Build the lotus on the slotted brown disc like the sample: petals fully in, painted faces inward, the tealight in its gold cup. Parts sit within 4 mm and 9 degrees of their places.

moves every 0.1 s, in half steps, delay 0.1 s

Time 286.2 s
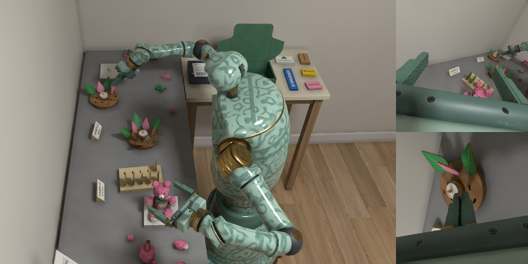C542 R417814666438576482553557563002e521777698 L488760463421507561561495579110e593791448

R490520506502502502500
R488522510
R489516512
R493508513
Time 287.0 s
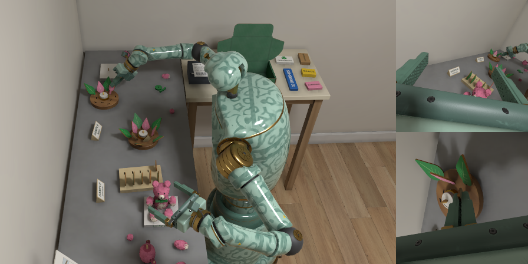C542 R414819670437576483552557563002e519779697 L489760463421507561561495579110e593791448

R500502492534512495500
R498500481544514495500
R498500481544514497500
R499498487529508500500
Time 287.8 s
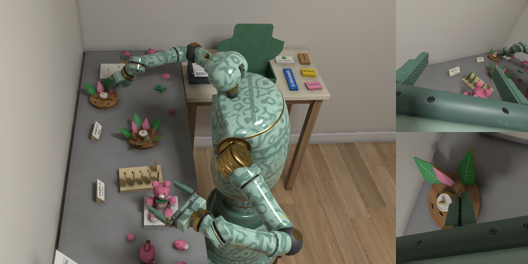C542 R414819667439578515561534572002e512778693 L488760463421507561561495579110e593791448

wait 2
R500500500
hold
R500504500500500502500
R500506500499500504500
R497506503500490502500
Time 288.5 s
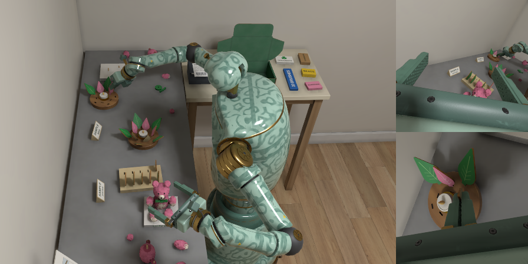C542 R414820666439577515561534572002e512779693 L488760463421507561561495579110e593791448

R492502507500478502500
R488502510500468500500
R485502511500460500500
R481504512500452498500
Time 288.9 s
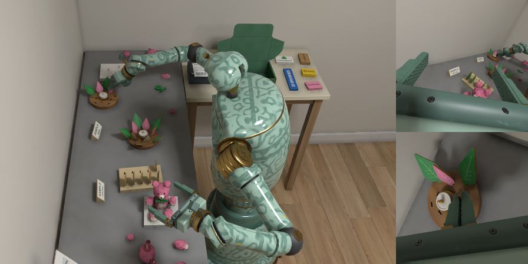C542 R412820667437577506550535579002e514779694 L489760463421507561561495579110e593791448

R481504512500446498500
R477504509502442500500
R476504507502442502500
R477504503500442500500
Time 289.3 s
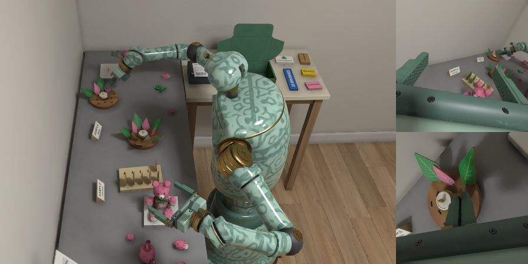C542 R408820669440577479513535593002e512779693 L489760463421507561561495579110e593791448

R477506501500444500500
R478506497500448500500
R480506496500454502500
R483506494500462502500
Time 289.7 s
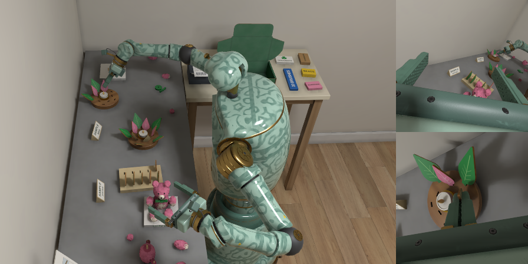C542 R403820670452577458477535591002e501778685 L489760463421507561561495579110e593791448

R487506495500472500500
R495508497502490500500
R502510498502506500500
R504508499500508500500
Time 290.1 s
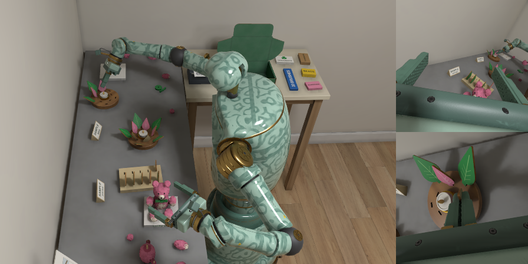C542 R401821669458577452464534587002e496777681 L488760463421507561561495579110e593791448

hold
hold
hold
R500500500500500500500
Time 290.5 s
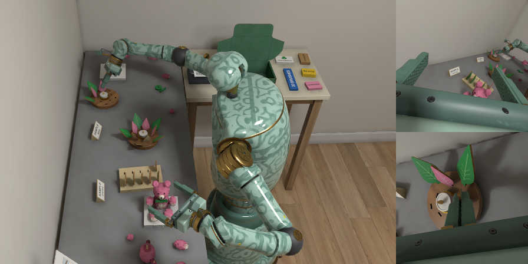C542 R402821669456576453466535587002e497777682 L488760463421507561561495579110e593791448

hold
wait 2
R500500500500500500516
hold
hold
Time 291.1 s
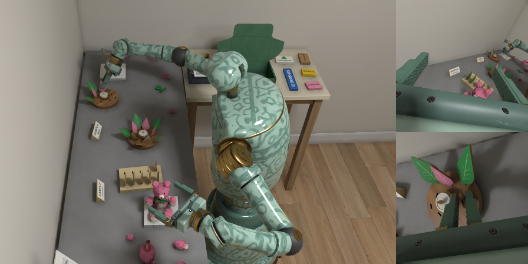C542 R401821670456576453466535587018e497778682 L488760463421507561561495579110e593791448

R502498500
R502496500
R506480510500500498500
R510460521
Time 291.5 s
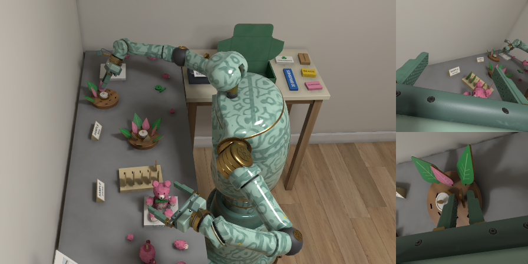C542 R402820670457577453466535587018e497777683 L488760463421507561561495579110e593791448

R517438524
R521428515502498500500
R529442470504490501500
R533472413508482502500
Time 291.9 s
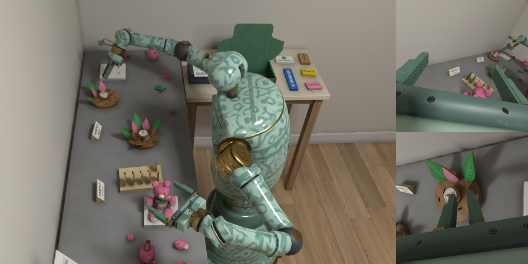C542 R406807671458577453464533587018e501771687 L488760463421507561561495579110e593791448

R537492379510474502500
R539498367511470505500
R542502366511466505500
R542502364511462505500
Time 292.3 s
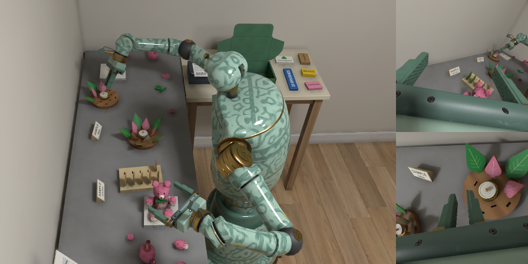C542 R414806645465580452446525580018e504772689 L488760463421507561561495579110e593791448

R540500363511458505500
R538500363511456506500
R540500365509456506500
R541500368507456506500
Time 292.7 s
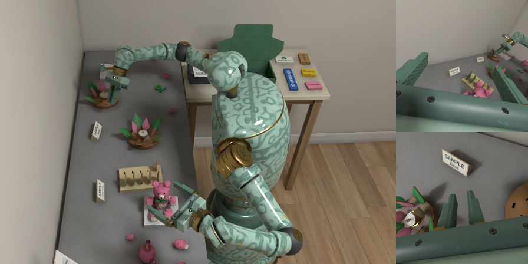C542 R423807616477583450423516562018e496773683 L488760463421507561561495579110e593791448

R539500367507454508500
R540500365507454508500
R539500367505454507500
R541498368503454507500
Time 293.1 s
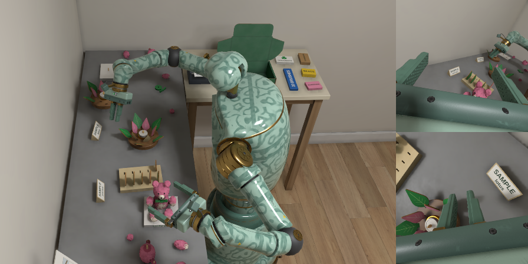C542 R431807588490585448406509534018e486772670 L488760463421507561561495579110e593791448

R541498370501456506500
R539500367501458506500
R539498367498462508500
R539498369496466507500
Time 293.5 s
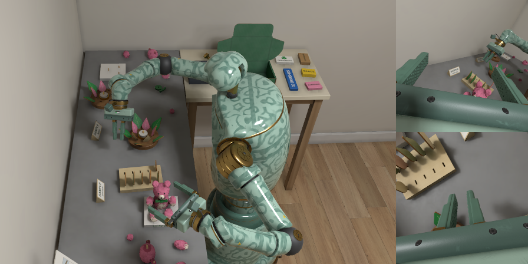C542 R440807561502585448400504504018e477772651 L488760463421507561561495579110e593791448

R539498369497468505500
R535500377497472503500
R531500398497480503500
R522498429497488503500
